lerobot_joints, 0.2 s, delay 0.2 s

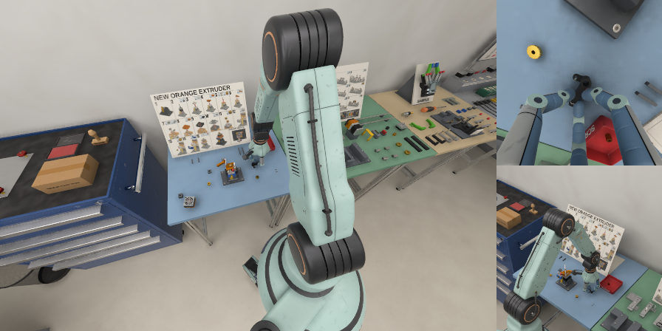R joints 25 30 117 7 26 -8, 377 -185 17, 0 0 -100, 92 -38 1, 12, tips 0 -15 147, 12 6 147, -12 6 147. Torso joints 287. Base. Camera 28 164 678, 45 -36 -82, -63 -77 0
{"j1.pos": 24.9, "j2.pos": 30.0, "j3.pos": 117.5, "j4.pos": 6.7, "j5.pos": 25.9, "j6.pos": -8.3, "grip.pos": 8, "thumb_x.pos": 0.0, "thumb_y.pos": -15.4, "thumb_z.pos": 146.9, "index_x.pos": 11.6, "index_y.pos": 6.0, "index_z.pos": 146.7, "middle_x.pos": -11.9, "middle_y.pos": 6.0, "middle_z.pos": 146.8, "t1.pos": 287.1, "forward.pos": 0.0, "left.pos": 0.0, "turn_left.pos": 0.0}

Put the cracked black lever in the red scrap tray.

{"j1.pos": 24.9, "j2.pos": 29.0, "j3.pos": 117.5, "j4.pos": 6.5, "j5.pos": 26.9, "j6.pos": -8.1, "grip.pos": 0, "thumb_x.pos": 0.0, "thumb_y.pos": -12.3, "thumb_z.pos": 145.3, "index_x.pos": 9.7, "index_y.pos": 3.9, "index_z.pos": 145.6, "middle_x.pos": -9.7, "middle_y.pos": 2.9, "middle_z.pos": 145.3, "t1.pos": 287.1, "forward.pos": -0.1, "left.pos": 0.1, "turn_left.pos": 0.0}
